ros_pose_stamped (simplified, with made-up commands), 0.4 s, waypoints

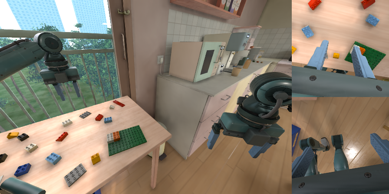R 367 -199 168, 0 0 -100, 0 -100 0, 110. L 414 440 253, 0 1 -100, 74 -68 -1, 46. Base. Head 14 29. Camera 118 20 462, 85 20 -49, 23 -97 0
right_pose: {position: {x: 0.3669, y: -0.1989, z: 0.1677}, orientation: {x: -1.000, y: 0.000, z: 0.001, w: 0.001}}
right_gripper: {position: 0.1100}
left_pose: {position: {x: 0.4141, y: 0.4395, z: 0.2532}, orientation: {x: -0.915, y: -0.402, z: -0.003, w: 0.005}}
left_gripper: {position: 0.0461}
base: {forward: 0.0000, left: 0.0000, turn_left: 0.000}
head: {pan: 0.236, tilt: 0.508}

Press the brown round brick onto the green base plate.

right_pose: {position: {x: 0.3663, y: -0.1983, z: 0.1681}, orientation: {x: -1.000, y: 0.000, z: 0.000, w: 0.000}}
left_pose: {position: {x: 0.4135, y: 0.4406, z: 0.2540}, orientation: {x: -0.914, y: -0.405, z: -0.004, w: 0.005}}
base: {forward: -0.0600, left: 0.0477, turn_left: -0.022}
